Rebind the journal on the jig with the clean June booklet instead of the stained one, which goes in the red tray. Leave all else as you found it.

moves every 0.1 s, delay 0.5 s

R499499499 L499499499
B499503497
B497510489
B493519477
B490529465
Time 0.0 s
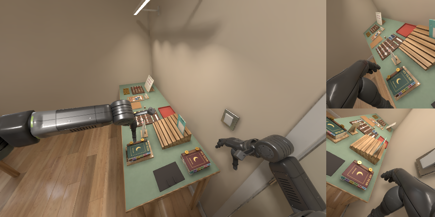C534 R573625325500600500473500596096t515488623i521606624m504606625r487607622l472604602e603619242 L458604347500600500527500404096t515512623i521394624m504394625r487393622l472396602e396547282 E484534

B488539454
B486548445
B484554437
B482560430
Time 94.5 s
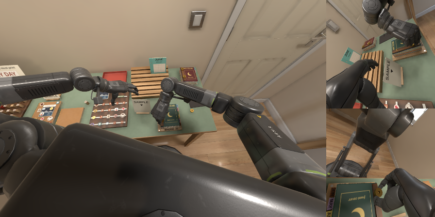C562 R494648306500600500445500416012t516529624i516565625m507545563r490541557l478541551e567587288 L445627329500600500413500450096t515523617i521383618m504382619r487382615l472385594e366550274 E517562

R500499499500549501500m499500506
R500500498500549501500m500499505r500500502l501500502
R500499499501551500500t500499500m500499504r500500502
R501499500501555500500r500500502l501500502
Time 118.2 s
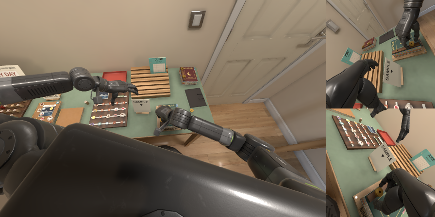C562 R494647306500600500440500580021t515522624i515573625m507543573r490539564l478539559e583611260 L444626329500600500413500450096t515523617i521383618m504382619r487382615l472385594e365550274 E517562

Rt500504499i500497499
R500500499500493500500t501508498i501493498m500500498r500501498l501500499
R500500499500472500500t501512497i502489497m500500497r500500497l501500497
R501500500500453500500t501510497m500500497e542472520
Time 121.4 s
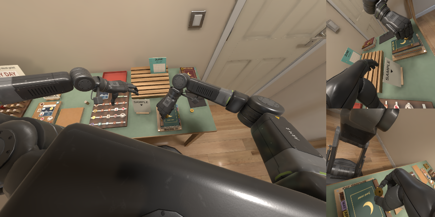C562 R503642311501600501423501436009t515531624i515564625m507544563r490543555l478542551e579584286 L445627329500600500413500450096t515523617i521383618m504382619r487382615l472385594e366550274 E517562

R532519518501537500500
R524527514501528500500
R518532510500520500500
R512531506500512500500
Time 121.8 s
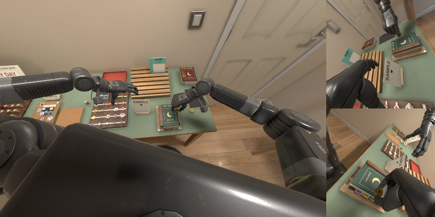C562 R517644320501600500400501495009t515531624i515564625m507544563r490543555l478542551e598585274 L444626329500600500413500450096t515523617i521383618m504382619r487382615l472385594e365550274 E517562

R508524504501507500500
R504516501
R502509499500501500500
hold
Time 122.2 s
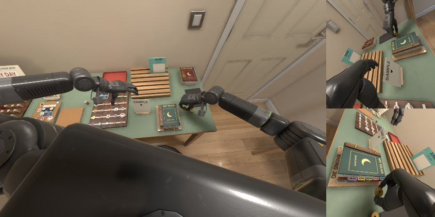C562 R531654328500600500414500550009t515531624i515564625m507544563r490543555l478542551e605588264 L444627329500600500413500450096t515523617i521383618m504382619r487382615l472385594e365550274 E517562

hold
hold
Rt501505499i501495499
Rt500501500i500500501
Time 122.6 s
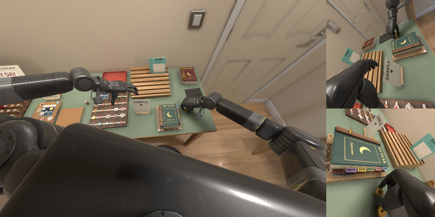C562 R534663330500600500419500558009t515531624i515564625m507544563r490543555l478542551e604593261 L444627329500600500413500450096t515523617i521383618m504382619r487382615l472385594e365550274 E517562

Rt500499500i500501500
Rt500498500i500502500
Rt500498500i500503500
Rt500497500i500504500
Rt501492500i500508500m500499504r500498504l501498502
Rt501491500i500510500m500500506l500499502
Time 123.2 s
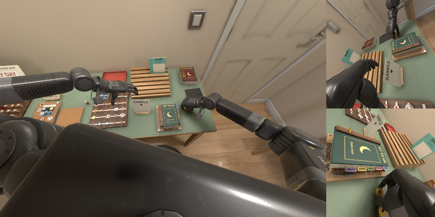C562 R534664330500600500419500558009t515530624i515564625m507544563r490543555l478542551e604593262 L444627329500600500413500450096t515523617i521383618m504382619r487382615l472385594e365550274 E517562

Rt500491500i499509500m499500506r500498507l500499504
Rt500493500i499507500m499500506r500500504l500499503
R501499499m500499505r500500503l501498505
R501495500t500501500i500502500m500500504r500499504l501498505
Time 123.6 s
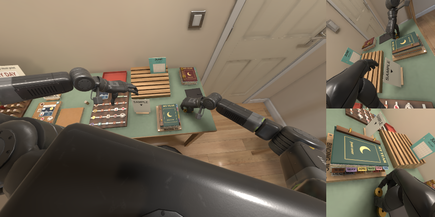C562 R534664330500600500419500558012t514528624i515566625m507544563r490543555l478542551e604593262 L444627329500600500413500450096t515523617i521383618m504382619r487382615l472385594e365550274 E517562

R500488500t501508500i501495500m500500501r500499503l501499503
R500479500t501513499i501490499m500500497r500500499l501501499e506489503
R501477499t501513498i501488499l501500497
R501480499t499497500i499502500m500500502r500500501l500500501
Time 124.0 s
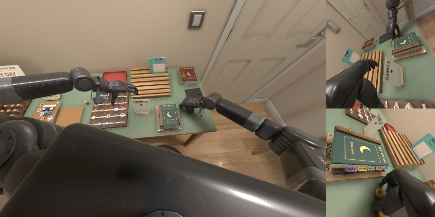C562 R534664330500600500419500558025t515519624i515575625m506544570r490541562l478541555e604593262 L444627329500600500413500450096t515523617i521383618m504382619r487382615l472385594e365550274 E517562

R500486500t499492501i499504501m500500502l500500502
Rm500500502l500500502
R501498499m500500501
hold
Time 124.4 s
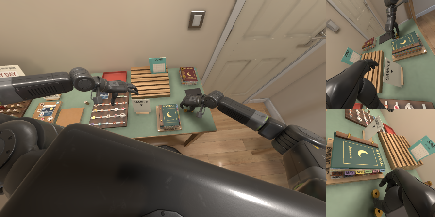C562 R534658330500600500419500558015t516527624i516570624m506543572r490540564l479539558e605591262 L444627329500600500413500450096t515523617i521383618m504382619r487382615l472385594e365551274 E517562

hold
hold
hold
Rt500496501i501504501m500501504
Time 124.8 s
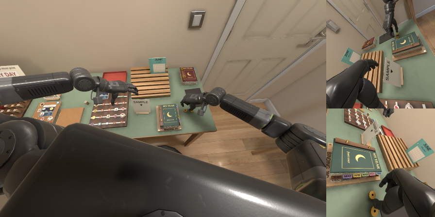C562 R534654330500600500419500558021t515522624i515572625m506543574r490540566l479539559e607588262 L444627329500600500413500450096t515523617i521383618m504382619r487382615l472385594e365550274 E517562

Rt500487502i502514502m499505522
Rt500476501i505524501m497527544
Rt500473498i507527498m499548544
Rt501481497m499556527
Rt500489498i504509498m503538508
Rm502519500
hold
R500499499500501500500t500504501i501497500m500498499
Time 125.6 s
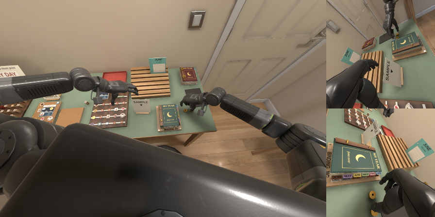C562 R534654330500600500419500558045t515508626i517587627m505548599r490540566l479539559e607588262 L444627329500600500413500450096t515523617i521383618m504382619r487382615l472385594e365550274 E517562

R498499497496505502500t500509501i500492501m500491500
R496498495490512505500t500514501i500489500m500488500
R493498491481524508500t500514501m500487501
R491497488473533511500t500512500m500488500
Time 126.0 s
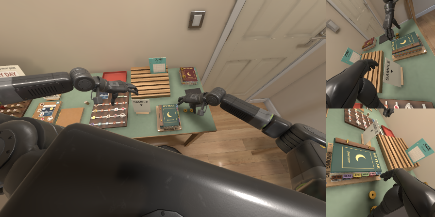C562 R534654330500600500419500558096t515488623i523605625m506604626r490540566l479539559e607588262 L444627329500600500413500450096t515523617i521383618m504382619r487382615l472385594e365550274 E517562

R490496486470539512500t500512500i501495499m500488500
R492496487469541511500t500512500i500489500m500488500e498506497
R494496488469542510500t500511500i500488500m500488500
R495496489468543509500t500510500i500488500m500488500
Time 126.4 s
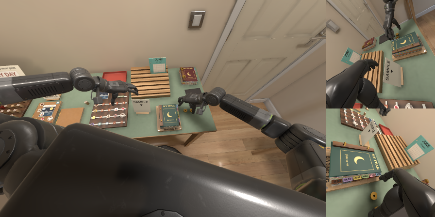C562 R533653329497600494424502565084t515497624i523595627m506598625r490540566l479539559e606589262 L444627329500600500413500450096t515523617i521383618m504382619r487382615l472385594e365550274 E517562

R497497489468544508500t500508500i500488500m500495500
R499498490469544506500t500502500i500495500m500495500
R502499490469544504500t500503500i500495500
R504500490469543503500t500502499i500499499m500497499e502504493
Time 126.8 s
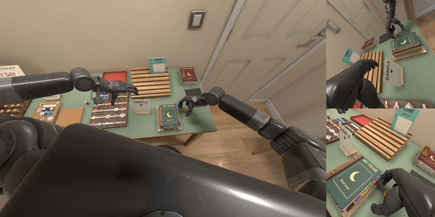C562 R528652322470588463464525590057t515513625i524587625m506582626r490540566l479539559e605592261 L444627329500600500413500450096t515523617i521383618m504382619r487382615l472385594e365550274 E517562

R506501490469544502500t501508498i500496499m500496498r500500498l500500498e503503493
R507502490471541501500t500501500i500499500m500499500r500500501l500500501e502503493
R506502492478531500500t500503500i500498500m500498500r501500500l501500500
R504501495486521499500t500506499i500497500m500497500r500501498l501501498
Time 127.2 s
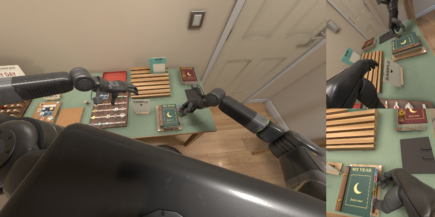C562 R525650318438566458508559581035t515522625i524573625m506572626r490540566l479539559e604596258 L444627329500600500413500450096t515523617i521383618m504382619r487382615l472385594e365550274 E517562

R502500498493510499500t500498500i500500501m500501500r500500501l501500500
Rr500500501l500500501
Ri500501500
R501499499
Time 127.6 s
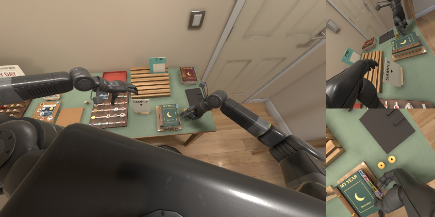C562 R526650315414548483543587524026t516527623i524569625m506568624r490540565l478539558e605597255 L444626329500600500413500450096t515523617i521383618m504382619r487382615l472385594e365550274 E517562

R501500499
R498503498
R494506498
R491508498500501501500
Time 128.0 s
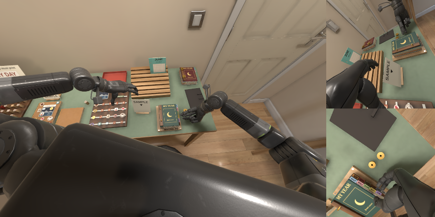C562 R527650314412547493547588504027t515527624i524569626m506568625r490540566l479539559e605598254 L444626329500600500413500450096t515523617i521383618m504382619r487382615l472385594e365550274 E517562

R491508498
R491505498
R492501499
R494498499
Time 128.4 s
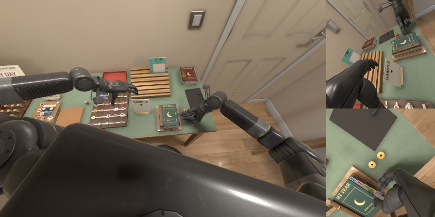C562 R526651314412547493547588504029t515525624i524569625m506569625r490540566l479539559e605598254 L444626329500600500413500450096t515523617i521383618m504382619r487382615l472385594e365550274 E517562

R497495499500500501500
R499492499500500502500
R500490500500500503500m500499500
R500490500500500504500
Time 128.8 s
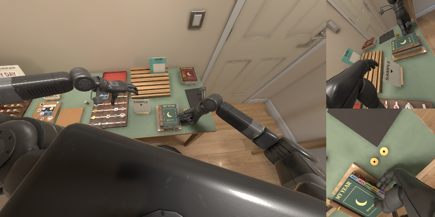C562 R522654313412547494546589504029t515525624i524569625m506569625r490540566l479539559e602601254 L444627329500600500413500450096t515523617i521383618m504382619r487382615l472385594e365550274 E517562

R499491500500500505500i500501500m500499500
R496493501500500507500t500505499i500498500m500497499
R493495503499500509500t501513497i499494499m500493498r500500497l500500498
R491497504499500509500t502521494i499490497m500489496
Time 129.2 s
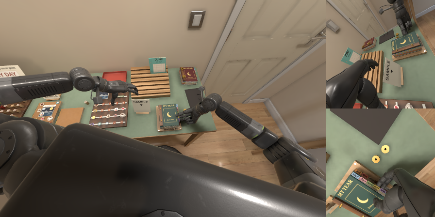C562 R520652313411545494545589503030t515525624i524569625m506571625r490540566l479539559e602601254 L444626329500600500413500450096t515523617i521383618m504382619r487382615l472385594e365550274 E517562

R491498504500500509500r500500497l501500497
R494499502500500506500t499489503i501504501m500503502r500500502l500500502
R495499501500500504500t499486504i501505502m500505503l500500502
Rt499485504i501505502
